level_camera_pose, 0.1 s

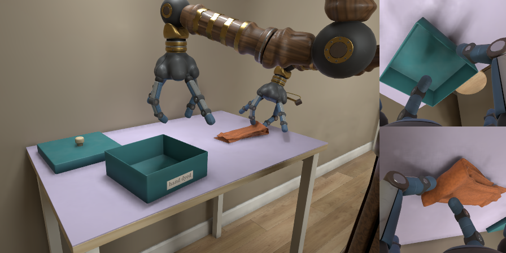R 300 341 1124, -39 91 -17, -83 -42 -36, 36, tips 0 -28 179, 147 0 157, 0 28 179, -146 0 157. L -36 215 786, 0 100 0, 77 0 63, 66, tips 0 43 179, 146 0 157, 0 -42 179, -146 0 157. Base. Camera 374, 0 30 95, 100 -1 0
R575585531461591483417458464036t500500500i500500500m500500500r500500500 L491554447500600500577500563066t500500500i500500500m500500500r500500500 B500500500

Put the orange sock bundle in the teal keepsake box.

Ri499500500 L492554447500600500577499563066i501500500
